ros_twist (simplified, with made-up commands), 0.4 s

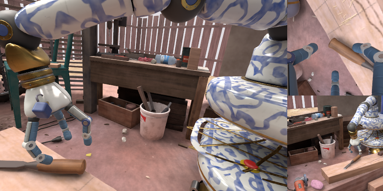R 489 374 310, -28 -14 -95, 85 41 -32, 80, tips 0 -48 147, 41 24 146, -41 24 146. Camera 213 565 547, 41 -86 -31, -88 -46 10

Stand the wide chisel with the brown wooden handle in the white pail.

twist: {linear: {x: -0.003, y: 0.000, z: -0.008}, angular: {x: 0.00, y: 0.00, z: 0.00}}
gripper: {position: 0.080}
thumb: {thumb_x: 0.000, thumb_y: 0.000, thumb_z: 0.000}
index: {index_x: 0.000, index_y: 0.000, index_z: 0.000}
middle: {middle_x: 0.000, middle_y: 0.000, middle_z: 0.000}
